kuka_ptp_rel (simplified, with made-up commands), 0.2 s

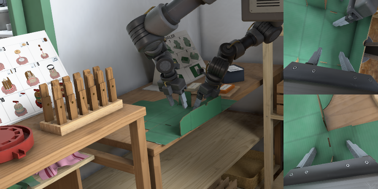R joints 33 23 -79 88 -26 -65 107, 472 -126 748, 45 -2 -89, -6 -100 0, 99. L joints 59 17 -93 77 -54 -14 48, 482 46 809, -1 -34 -94, -100 5 -1, 56. Torso joints 862. Base. Camera -420 1337 1331, 62 -73 -28, -78 -62 -10

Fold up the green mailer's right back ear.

R: PTP_REL {A1 0.00, A2 0.01, A3 -0.07, A4 0.11, A5 0.05, A6 -0.12, A7 0.03}
R: GRIP(99.5)
L: PTP_REL {A1 0.04, A2 6.37, A3 1.07, A4 11.03, A5 -1.99, A6 -2.96, A7 3.74}
L: GRIP(55.8)
